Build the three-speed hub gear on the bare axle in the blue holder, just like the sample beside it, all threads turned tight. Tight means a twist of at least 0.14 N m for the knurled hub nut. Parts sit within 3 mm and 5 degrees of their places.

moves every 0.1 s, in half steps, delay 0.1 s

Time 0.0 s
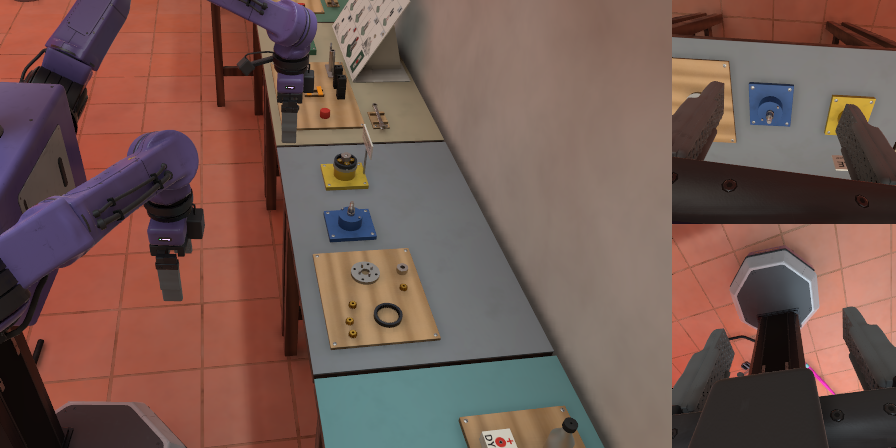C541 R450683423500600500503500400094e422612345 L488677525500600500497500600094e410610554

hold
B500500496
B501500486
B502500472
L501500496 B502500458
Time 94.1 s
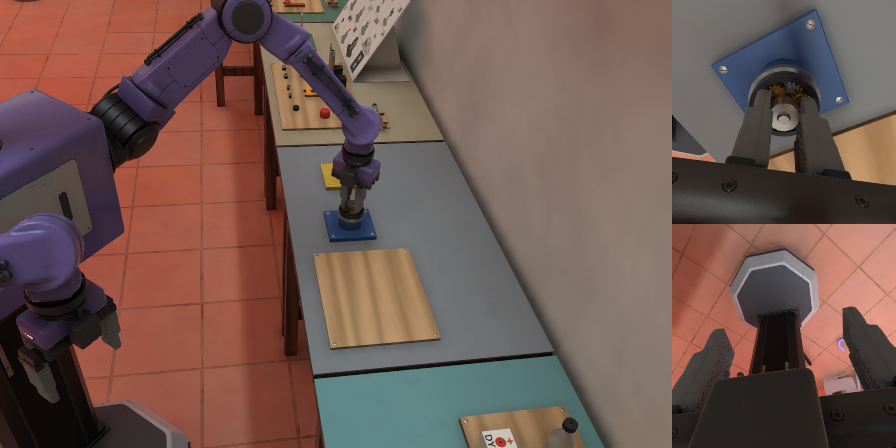C541 R426683377500600500446500416094e359612329 L525728525500600500588500453023e467614516

L500500500500516500500
L500500500500542500494
L500500500500550500500
L500500500500536500500
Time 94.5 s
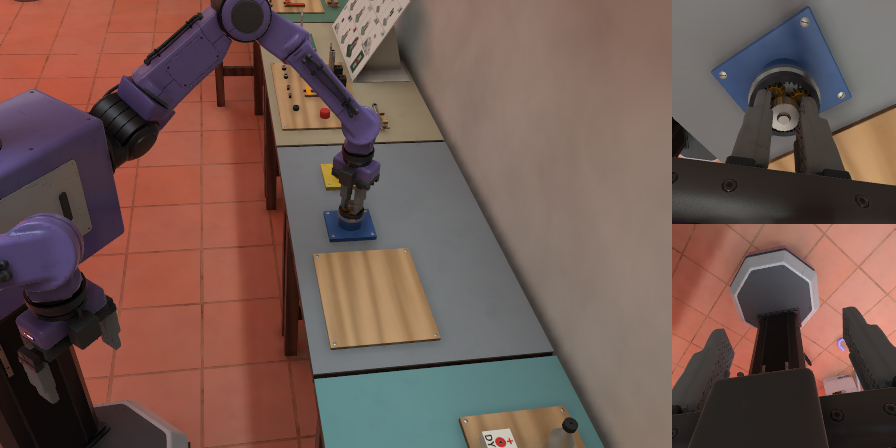C541 R426683377500600500446500416094e359612329 L525728525500600500579500438023e466614518

hold
hold
hold
L500500500500502500518
hold
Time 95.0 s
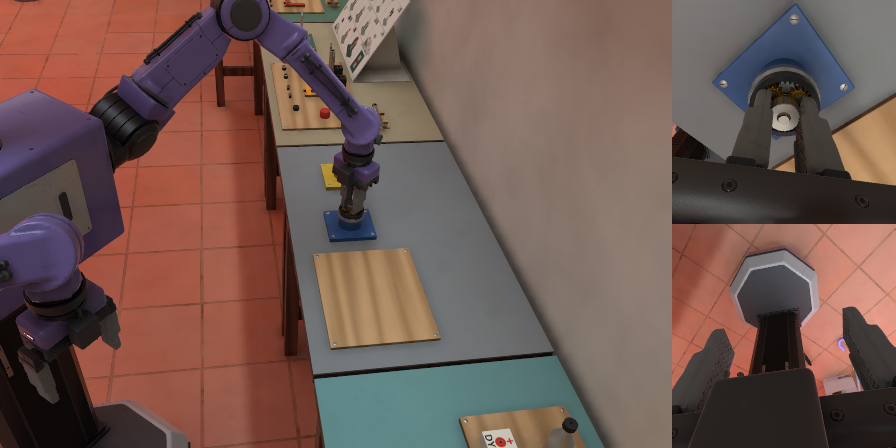C541 R426683377500600500446500416094e359612329 L525728525500600500575500433023e466614519

hold
hold
L498490498
L498472498
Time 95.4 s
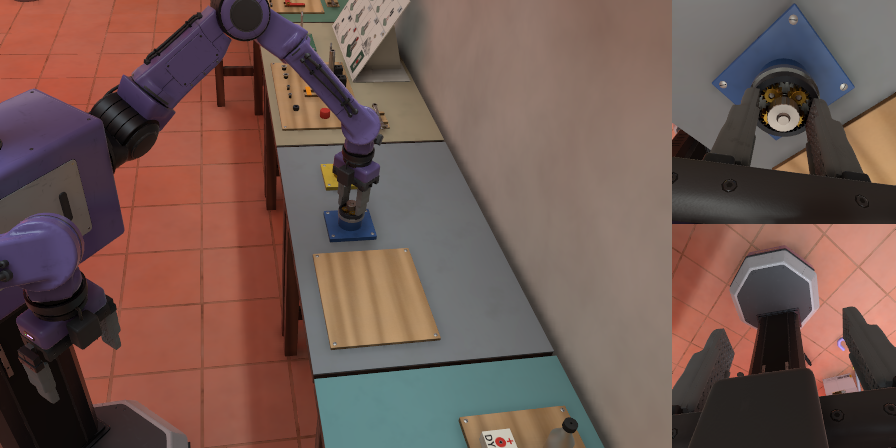C541 R426683377500600500446500416094e359612329 L525728525500600500574500433041e465614519

L498444500e481466479
L500414500e475450457
L500396500500500500540e471442442
L500392498500500500540e471446440
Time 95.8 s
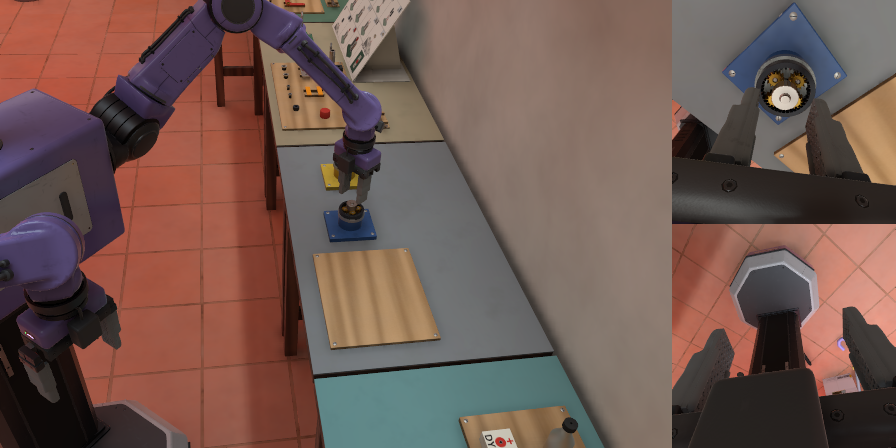C541 R426683377500600500446500416094e359612329 L525718525500600500574500433041e463609516

L500408498500500500540e476458445
L500432500500500500521e485472454
L502460500e493484467
L500482502
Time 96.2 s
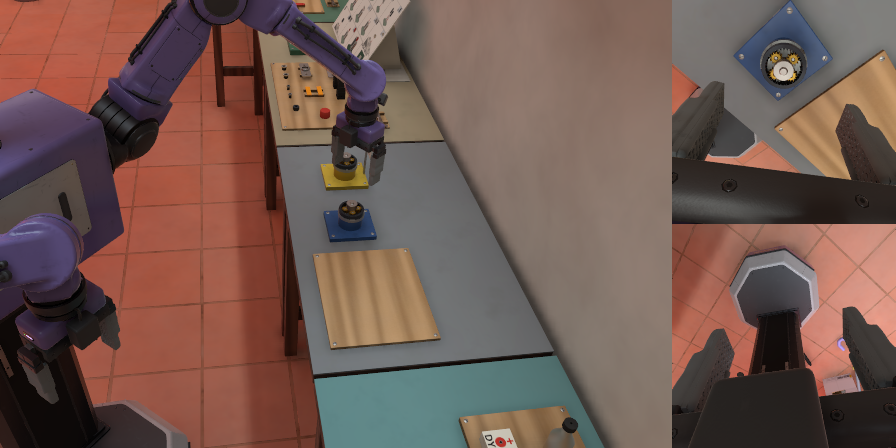C541 R425683377500600500446500416094e359612329 L525701525501600500574500433094e458600504

hold
hold
hold
hold
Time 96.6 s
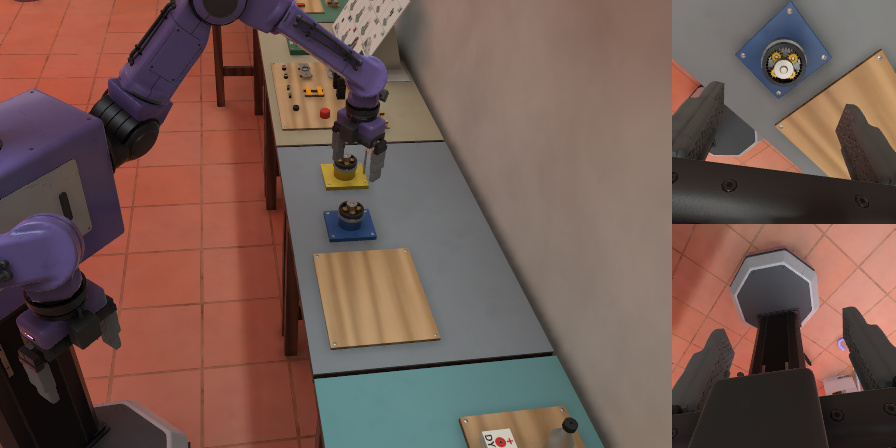C541 R426683377500600500446500416094e359612329 L525701525500600500574500433094e458600504

hold
hold
hold
hold
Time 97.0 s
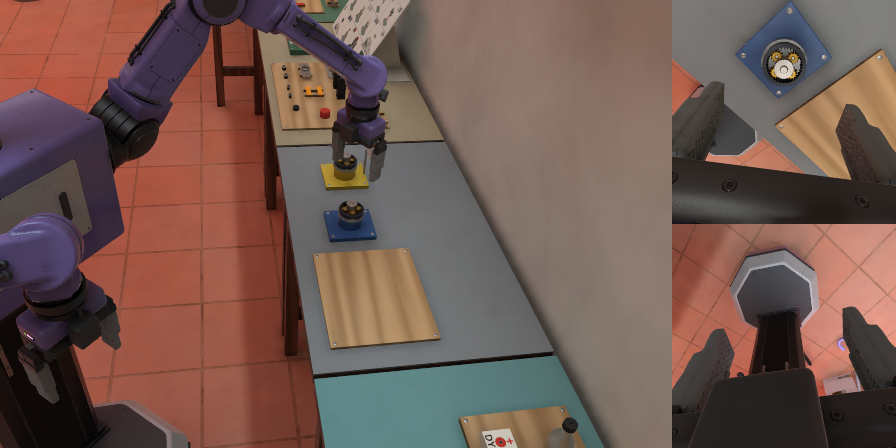C541 R426683377500600500446500416094e359612329 L525701525500600500574500433094e458600504

done
